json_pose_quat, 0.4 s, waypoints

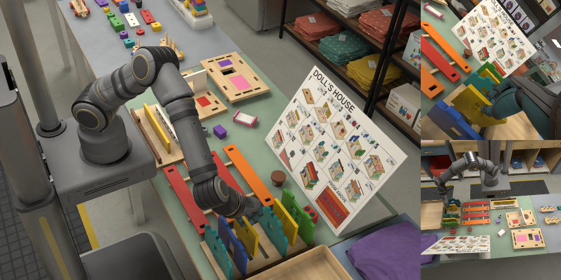R 300 -400 134, 1 0 -100, 100 -1 1, 5, tips 13 29 105, 20 46 106, 5 47 105. Base. Camera -93 -981 1103, 32 64 -70, 90 -45 0
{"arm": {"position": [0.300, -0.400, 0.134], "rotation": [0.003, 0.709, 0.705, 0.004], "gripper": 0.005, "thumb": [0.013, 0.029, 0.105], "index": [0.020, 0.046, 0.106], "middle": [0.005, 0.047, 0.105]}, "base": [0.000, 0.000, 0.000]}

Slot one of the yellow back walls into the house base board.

{"arm": {"position": [0.325, -0.305, 0.199], "rotation": [0.003, 0.706, 0.708, 0.004], "gripper": 0.000, "thumb": [0.014, 0.035, 0.102], "index": [0.019, 0.042, 0.105], "middle": [0.005, 0.044, 0.104]}}
